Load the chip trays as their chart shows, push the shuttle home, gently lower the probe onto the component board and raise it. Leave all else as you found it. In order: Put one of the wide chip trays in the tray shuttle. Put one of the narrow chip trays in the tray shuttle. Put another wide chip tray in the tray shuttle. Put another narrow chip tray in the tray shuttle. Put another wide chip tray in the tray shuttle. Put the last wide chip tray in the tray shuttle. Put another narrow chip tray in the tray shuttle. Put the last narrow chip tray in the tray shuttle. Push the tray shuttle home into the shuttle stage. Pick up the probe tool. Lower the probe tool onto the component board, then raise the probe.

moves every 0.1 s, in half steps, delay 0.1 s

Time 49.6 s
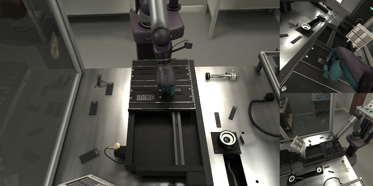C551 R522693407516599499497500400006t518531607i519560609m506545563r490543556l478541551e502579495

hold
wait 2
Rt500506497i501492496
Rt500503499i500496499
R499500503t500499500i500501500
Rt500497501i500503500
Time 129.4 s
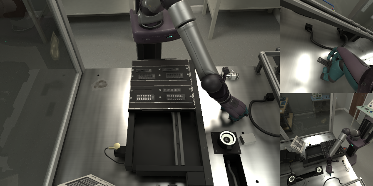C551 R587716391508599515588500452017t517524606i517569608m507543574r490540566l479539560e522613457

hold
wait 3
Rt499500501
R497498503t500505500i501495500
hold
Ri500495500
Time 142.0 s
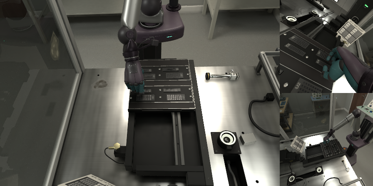C551 R490688407517599500501500400009t518529607i518564608m507543574r490540565l478539559e495578497

R499434503
R499448503
R499468503
R499484503
hold
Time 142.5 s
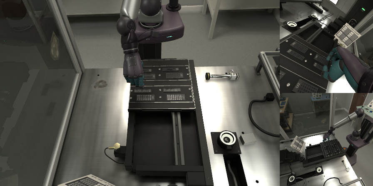C551 R490678407517599500501500400009t518529607i518564608m507543574r490540566l478539559e498576503

hold
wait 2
Rt500498504i499504506m499500505
Rt500487513i500517515m499502521
Rt500475517i500532516m498523542
Rt498466511i503534508m500555543
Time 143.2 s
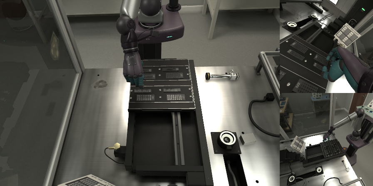C551 R490678407517599500501500400017t518525613i517571616m506542582r490540566l478539559e498576503

Rt499472503i505519501m501553526
Rt498485499i506508499m502537507
Rt498494499m501516500
hold
hold
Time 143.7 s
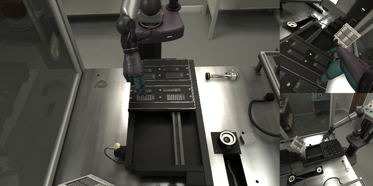C551 R490678407517599500501500400096t516489623i523603625m506602626r490540566l478539559e498576503

Rm500501500
R501496504t500510501i500495500m500494500
R503486514500496500500t500512502i500489501m500488500
R507474527501492502500t500515501i500491500m500488500
R514470554499476504500t500512500i500495498m500488500
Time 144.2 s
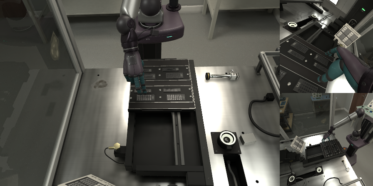C551 R490677407517599500501500400087t515496624i523597627m506599625r490540566l478539559e498576504

R522474579498462507500t500510500i500493499m500488500
R525484595497446509500t500511500i500490500m500488500
R527490601497438511500t500511500i500488500m500488500
R529494600496432514500t500509500i500489500m500495500
R529496600496430512500t500502500i500495500m500495500
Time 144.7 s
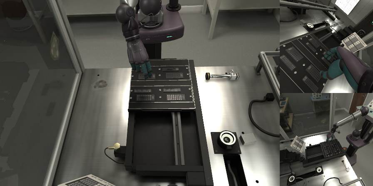C551 R494673423510599503531499405048t515516625i523580626m506578625r490540566l478539559e499573516

R528498604494430513500t500502500i500496500m500497500
R531500612493430511500t500503499m500496499
R533504626492442509500t500502500m500499500
R538510639496456506500
R538522646497472503500
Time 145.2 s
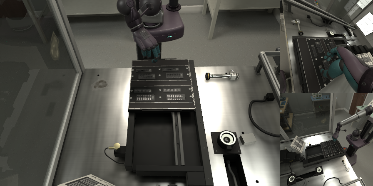C551 R500673444501600500569499427040t515520624i523575626m506574625r490540566l478539559e501573529

R537534644
R531552625
R527566601
R518576568502500499500
R511576540
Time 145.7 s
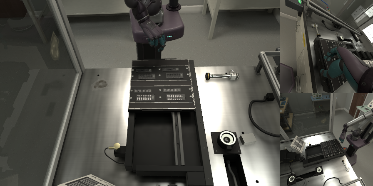C551 R507681469500600499575499434040t515520625i523575626m506575625r490540566l478539559e506576550

R504566520
R501550508
R499532503
hold
R498506501
